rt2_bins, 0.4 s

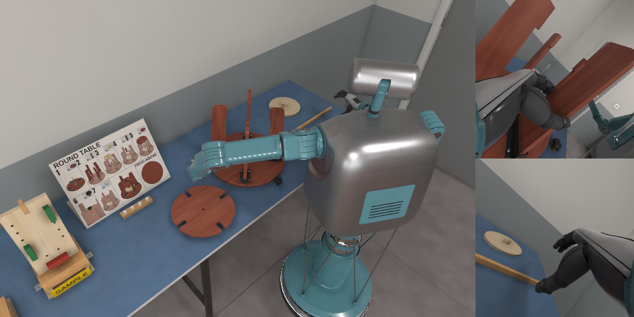R 618 -201 137, 63 23 -74, 73 17 67, 84, tips 15 -3 124, 21 96 126, 4 96 125. L 317 385 169, -27 -96 -1, -96 27 -4, 60, tips 14 -9 125, 21 -83 125, 4 -85 125. Base. Camera -753 665 1216, 70 -16 -70, -21 -98 2

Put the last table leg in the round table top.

0 128 128 128 128 128 128 32 128 128 128 128 128 128 128 128 128 134 127 122 131 137 128 133 129 128 127 128 128 128 128 128 128 128 128 128
